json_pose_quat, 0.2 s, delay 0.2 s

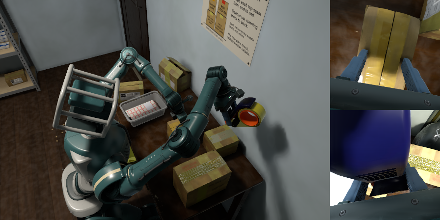R 570 -185 1124, 23 -43 -87, -87 -48 0, 58. L 482 60 882, 31 -1 -95, -3 -100 0, 63. Base. Camera 43 -683 1895, 28 63 -73, 91 -42 -2
{"right": {"position": [0.570, -0.185, 1.124], "rotation": [0.130, 0.834, -0.491, 0.217], "gripper": 0.058}, "left": {"position": [0.482, 0.060, 0.882], "rotation": [0.002, 0.987, -0.017, 0.157], "gripper": 0.063}, "base": [0.000, 0.000, 0.000]}

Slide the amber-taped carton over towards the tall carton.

{"right": {"rotation": [0.131, 0.834, -0.490, 0.218], "gripper": 0.048}, "left": {"position": [0.437, -0.002, 0.878], "rotation": [0.000, 0.988, -0.006, 0.153]}}
